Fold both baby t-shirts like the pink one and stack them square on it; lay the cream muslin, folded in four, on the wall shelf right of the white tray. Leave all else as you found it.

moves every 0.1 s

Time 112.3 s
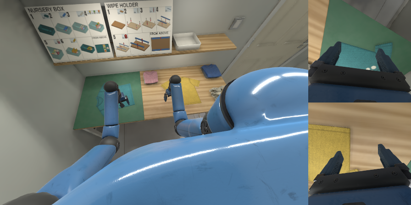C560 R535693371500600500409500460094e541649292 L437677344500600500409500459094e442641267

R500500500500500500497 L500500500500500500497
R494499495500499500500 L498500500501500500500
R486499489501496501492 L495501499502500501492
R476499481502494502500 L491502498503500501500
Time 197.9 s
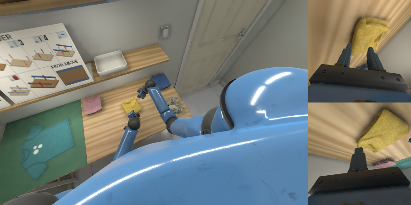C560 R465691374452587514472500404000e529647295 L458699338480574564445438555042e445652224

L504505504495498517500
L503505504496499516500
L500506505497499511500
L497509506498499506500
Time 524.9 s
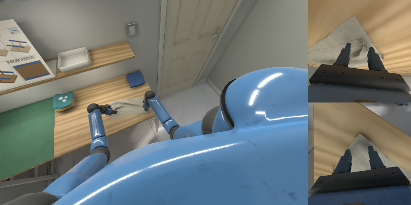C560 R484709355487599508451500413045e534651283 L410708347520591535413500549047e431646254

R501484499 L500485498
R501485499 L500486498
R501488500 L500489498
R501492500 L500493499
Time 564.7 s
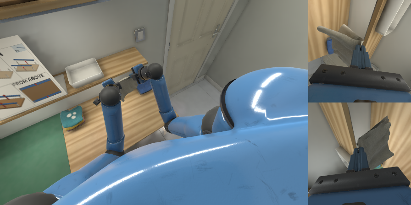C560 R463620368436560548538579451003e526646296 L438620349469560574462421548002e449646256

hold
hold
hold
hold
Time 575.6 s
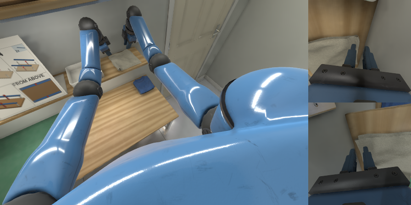C560 R450613433460588525547544424022e506582348 L420613415496588547453456576022e433585311

hold
hold
R504498495502500501503 L503499496498500499500
R509496490503500502509 L506498491496500498503
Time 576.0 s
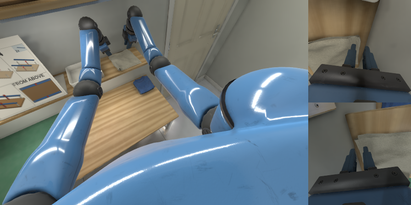C560 R451612432459587527547545424022e506585347 L421613414496589546452458577022e433585311

R515496485504500503500 L510497487495500497500
R518494481505500504506 L512498484493500496500
R519494479505500504500 L512498483492500496500
R519495480505500503505 L512498484493500496503
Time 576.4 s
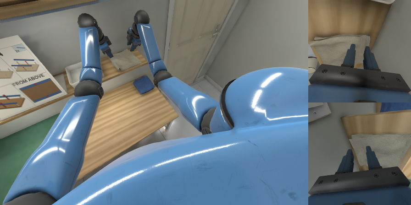C560 R459609424454582534544554428040e511602342 L426612407501593536450469581026e434585311

R518497480506500503500 L511499485493500495500
R518499480505499504505 L510500485493500495500
R519499481505499504500 L509501486493500496500
R519500481504499504504 L511502487494500497500
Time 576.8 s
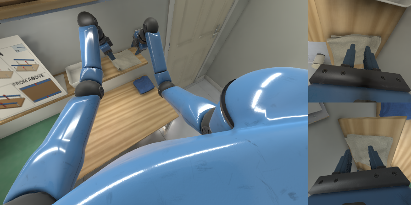C560 R466609416450577540542561433046e517615336 L430612401507596528448480583026e435585311

R520500481504499504500 L511503487495500497500
R520500481504499503504 L510504487495500497500
R519500481504499503500 L509505487494500496500
R519500481504499504504 L509506488494500496500
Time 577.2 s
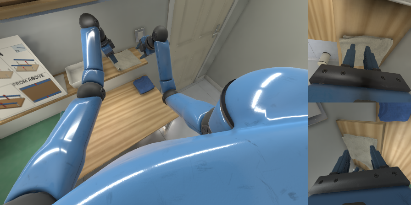C560 R476609407445571545538569438057e523625330 L435614395513597518447491585026e435587311

R519500481504500504500 L508508489495500497500
R519500482504500503500 L509508490495500497500
R515500486504499503500 L507506492496500497500
R511500491 L504504494497500498500
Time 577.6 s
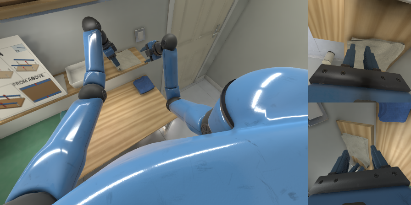C560 R483609400441565548535574443058e529632323 L438617391517598512447499585026e436589310

R505500495 L502502497
R501500499500500500503
R499500500
hold
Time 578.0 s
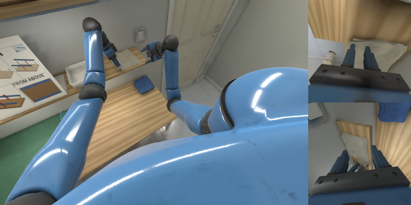C560 R484609399441565549535574443061e530633322 L439618391517598511447500585026e436590310

hold
hold
L500502499
L500505499
L500508500
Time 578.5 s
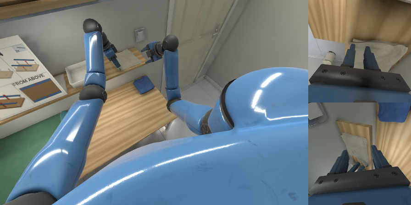C560 R484609399441565548535574443061e530633322 L438619391517598511447500585026e436590310

L500510500
L500511500
L500510500
L500507499
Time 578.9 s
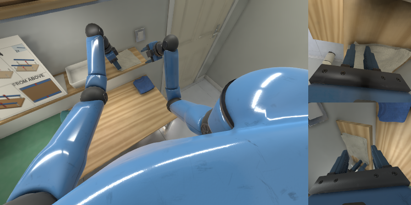C560 R484609399441565548535574443061e530633322 L439624391517598511447500585026e436592309

L500505499
hold
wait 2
L500500500
L500501500
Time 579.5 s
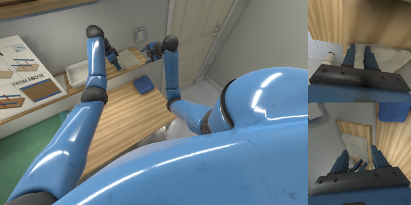C560 R484609399441565548535574443061e530633322 L438625391517598511447500585026e436593309

L500502500
L500503499
L500503499
L500504500
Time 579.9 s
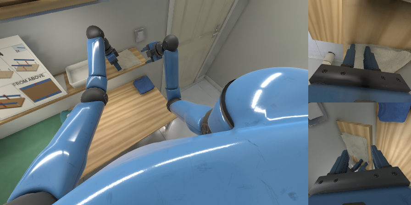C560 R484609399441565549535574443061e530633322 L438625391517598512447499585026e436594309

hold
hold
hold
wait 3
R501500500500500500503 L500496499502500501500
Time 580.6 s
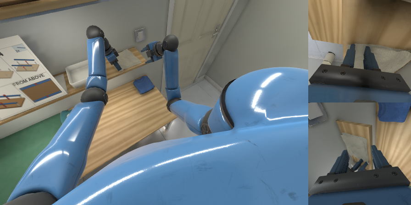C560 R484609399441565549535574443061e530633322 L438625391517598512447499585026e436594309

R502500498500500500507 L500488499506500503505
R503500496 L500483499510500506500
R505499495500500500511 L501482496512500508510
R505499494 L503484493512500508500
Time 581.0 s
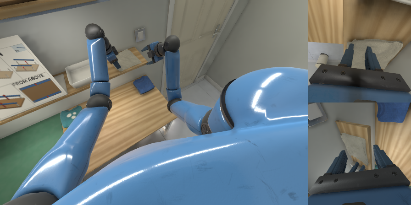C560 R486609397441565549535574443072e531634321 L439618389508596527448481583036e438601305

R504500494500500500503 L503487491513500508508
R504501495 L503490490513500508500
R504501495500500500504 L504493489513500508507
R505501495 L505495487513500508500
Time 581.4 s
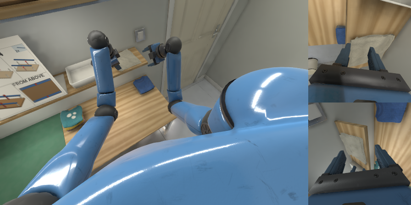C560 R488609395441565549535574443079e532635320 L440614385496589546452458577048e443613299

R506501495501500501503 L505496485513500508512
R506501494502500501500 L506497483513501508500
R506501494503500502504 L507498480513501508512
R507501494504500502500 L507498476513501507500
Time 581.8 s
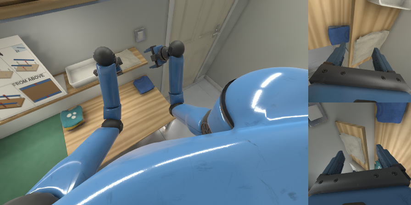C560 R490610393440562551533577446086e534638317 L443613377487576563459438567072e447626288

R507501494504500502503 L508499473513500507513
R507502494504500502500 L509500471513500508500
R508502494504500502500 L510499470513501507506
R507502495503500502500 L508499475511501505500
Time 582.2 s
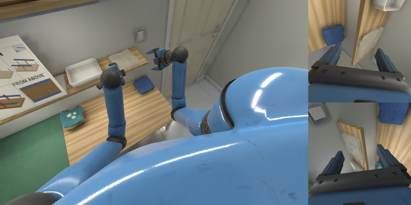C560 R494611390438557554531581451089e537641311 L447612364480560577467422553091e451639271

R505502497 L505500482507500504500
R502501499501500501500 L503500491503500502500
hold
hold
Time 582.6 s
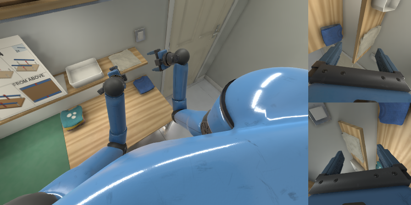C560 R495611390437555555530582452089e538642309 L448612360479556580469419549091e452642265

hold
hold
hold
R500499499
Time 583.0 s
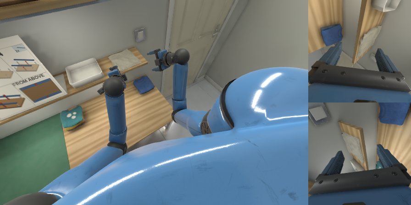C560 R495611390437555555530582452089e538642309 L448612360479556580469419549091e452642265

R500499499
hold
hold
B499500500
B492500500
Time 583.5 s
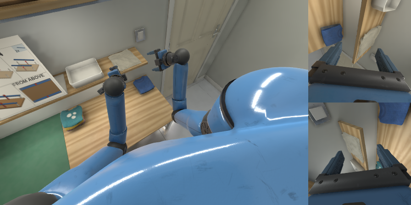C560 R495611389437555555530582452089e538642309 L448613360479556580469419549091e452642265

B478500500
B462500500
B451500500
B446500500
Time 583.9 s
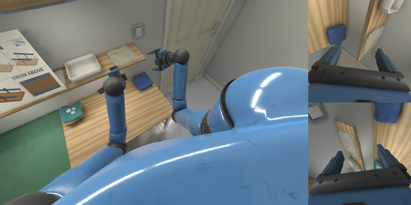C561 R495612389438556555530582451089e539642307 L448613360479557580469419550091e453642263

B447500500
B453500500
B465500500
B481500500
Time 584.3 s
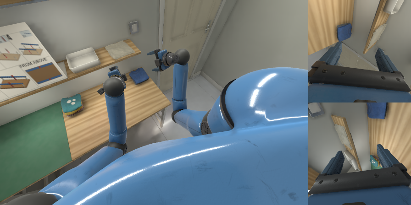C560 R494610390437555556530583452089e537642311 L448612361479556580469418549091e451642267

hold
hold
hold
hold
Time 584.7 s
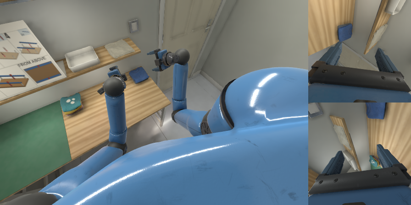C560 R495612389438555555530582451089e538642308 L448613360479557580469419550091e452642264

hold
hold
hold
hold
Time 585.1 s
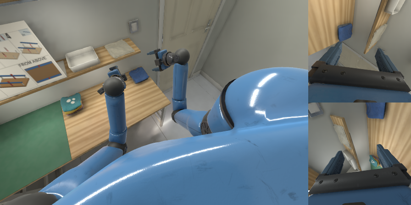C560 R494611390437555555530582452089e537642310 L448612361479556580469419549091e451642266

hold
hold
hold
hold
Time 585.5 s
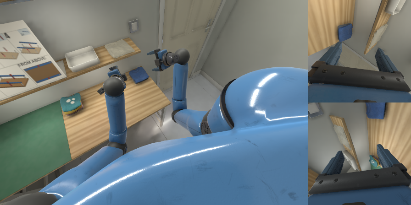C560 R495611389437555555530582451089e538642308 L448613360479557580469419549091e452642264

hold
hold
hold
hold
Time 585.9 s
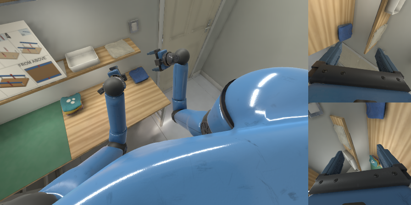C560 R495611389437555555530582452089e538642309 L448612360479556580469419549091e452642265

hold
hold
hold
hold
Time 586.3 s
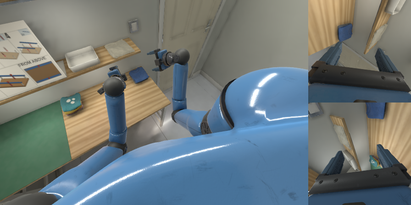C560 R495611389437555555530582452089e538642309 L448612360479556580469419549091e452642265

hold
hold
hold
hold
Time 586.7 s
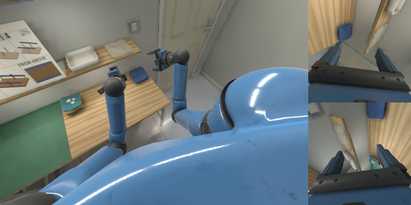C560 R495611389437555555530582452089e538642309 L448612360479556580469419549091e452642265

done
